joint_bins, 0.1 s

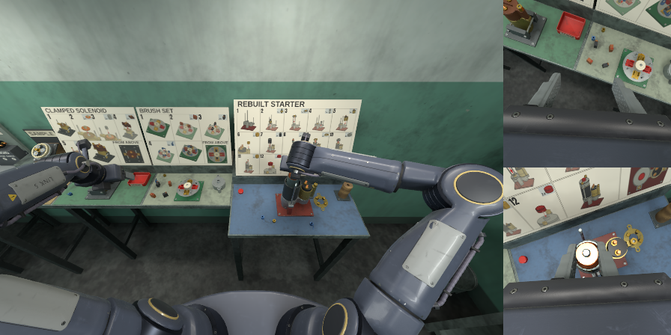R joints 30 44 68 106 87 -73 82, 549 -168 235, 55 -15 -82, -26 -97 1, 28. L joints 61 9 35 102 156 -28 -3, 482 472 259, 56 15 -82, 26 -97 0, 76. Torso joints 535. Base. Head 0 45. Camera 55 0 749, 71 0 -71, 0 -100 0

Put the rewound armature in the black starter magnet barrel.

129 131 125 131 123 131 132 0 128 128 128 128 128 128 128 176 128 128 128 128 128 128
